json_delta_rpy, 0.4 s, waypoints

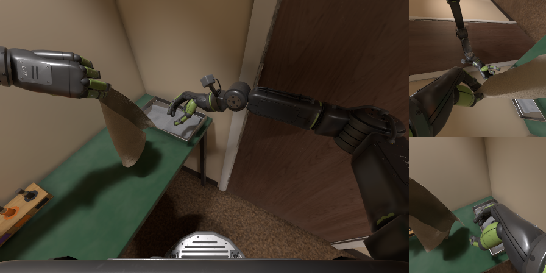R 489 103 157, -33 71 -63, 90 44 2, 32, tips 15 23 124, 23 70 125, 6 70 125, -10 40 66, -21 39 60. L 418 243 319, 74 -16 -65, 22 98 0, 0, tips 15 -41 124, 25 -50 126, 6 -51 125, -10 -43 56, -22 -42 51. Base. Head 0 52. Camera 97 2 553, 62 0 -79, 0 -100 0

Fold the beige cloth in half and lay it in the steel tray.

{"right": {"position": {"x": -7.5, "y": -2.9, "z": -3.5}, "rotation": {"roll": 4.1, "pitch": 2.3, "yaw": -3.7}, "thumb": {"thumb_x": 0.2, "thumb_y": 0.1, "thumb_z": 0.0}, "index": {"index_x": 0.2, "index_y": 0.1, "index_z": -0.1}, "middle": {"middle_x": 0.0, "middle_y": 0.1, "middle_z": 0.0}, "ring": {"ring_x": -0.1, "ring_y": 0.0, "ring_z": 0.0}, "little": {"little_x": 0.2, "little_y": -0.2, "little_z": -0.4}}, "left": {"position": {"x": -7.5, "y": 0.3, "z": 0.5}, "rotation": {"roll": 2.6, "pitch": 11.3, "yaw": 0.1}, "thumb": {"thumb_x": 1.6, "thumb_y": -11.2, "thumb_z": -4.7}, "index": {"index_x": -2.5, "index_y": 6.9, "index_z": -2.7}, "middle": {"middle_x": -1.0, "middle_y": 5.7, "middle_z": -3.1}, "ring": {"ring_x": -0.1, "ring_y": -0.1, "ring_z": -0.1}, "little": {"little_x": 0.4, "little_y": 0.0, "little_z": 0.0}}, "head": {"pan": -0.1, "tilt": -0.1}}
